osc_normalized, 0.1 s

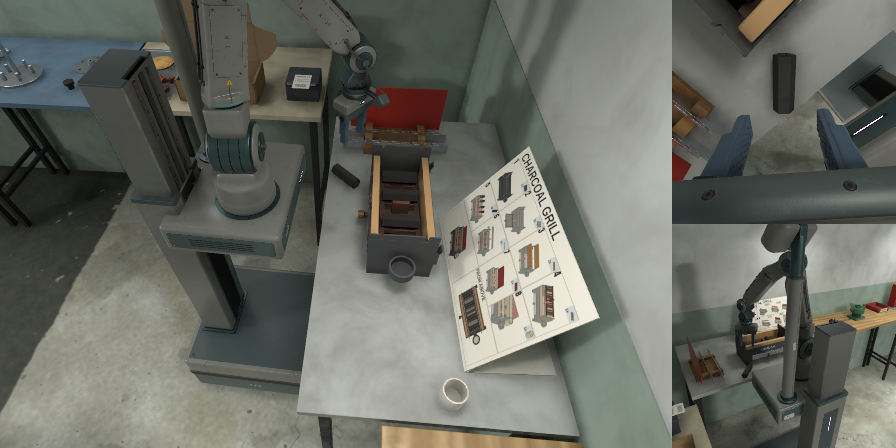R 308 186 183, -3 0 -100, -58 -82 2, 54. Base. Camera 373 -680 857, -8 63 -77, 99 12 0

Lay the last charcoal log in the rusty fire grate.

[-0.039, 0.034, -0.153, -0.001, -0.016, -0.049, 0.01, 0.000, 0.000, 0.000]
